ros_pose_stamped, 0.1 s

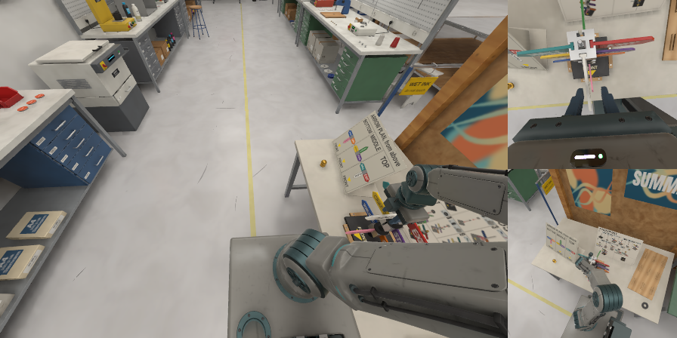R 192 -324 289, 0 -21 -98, -100 1 0, 33. Base. Camera -2 147 834, 60 -3 -80, -6 -100 0
pose: {position: {x: 0.1923, y: -0.3236, z: 0.2888}, orientation: {x: 0.699, y: -0.707, z: 0.077, w: 0.075}}
gripper: {position: 0.0328}
base: {forward: 0.0000, left: 0.0000, turn_left: 0.000}

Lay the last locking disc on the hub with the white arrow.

pose: {position: {x: 0.1372, y: -0.3431, z: 0.2798}, orientation: {x: 0.647, y: -0.753, z: 0.083, w: 0.093}}
gripper: {position: 0.0380}
